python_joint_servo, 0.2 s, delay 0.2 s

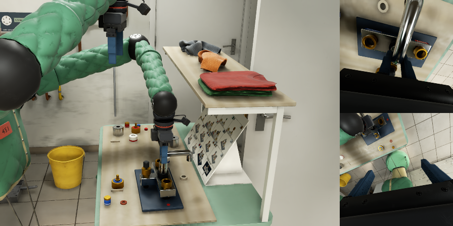R joints 127 40 -83 113 129 -105 80, 535 -97 1377, 0 0 -100, 0 -100 0, 110. L joints 107 34 -108 115 99 -77 89, 675 52 977, 1 1 -100, 21 -98 0, 21. Torso joints 617. Camera 712 -1148 1593, -2 94 -35, 100 3 3
right.servo_j([2.219, 0.695, -1.450, 1.970, 2.254, -1.836, 1.401])
right.gripper.move(0.110)
left.servo_j([1.870, 0.600, -1.878, 2.001, 1.724, -1.350, 1.558])
left.gripper.move(0.021)
torso.move(0.617)

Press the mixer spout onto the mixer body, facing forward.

right.servo_j([2.218, 0.694, -1.452, 1.965, 2.252, -1.838, 1.397])
left.servo_j([1.857, 0.599, -1.886, 1.998, 1.716, -1.338, 1.556])
left.gripper.move(0.012)
torso.move(0.616)
